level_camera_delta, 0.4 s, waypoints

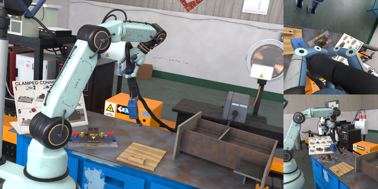R -62 293 1401, -55 83 0, -66 -44 61, 2, tips 0 -15 131, 5 -5 133, -5 -3 134. Base. Camera 1624, 3 26 96, 99 -13 0

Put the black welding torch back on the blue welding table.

R500495499503500496512t500511492i477494479m523493479 B513509500
